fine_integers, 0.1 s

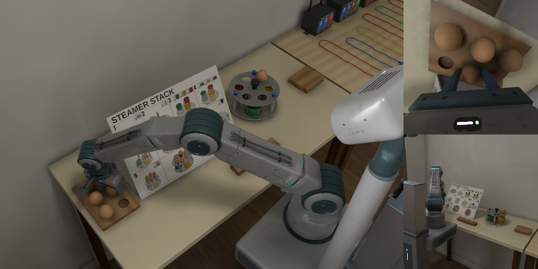R 596 339 37, 7 -17 -98, 94 34 1, 54. Base. Camera -162 700 1187, 46 -48 -75, -72 -70 0
59609,33931,3681,17122,24448,-1464,5376,0,0,0

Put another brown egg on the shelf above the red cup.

59605,33884,3621,17121,24445,-1445,5376,0,0,2
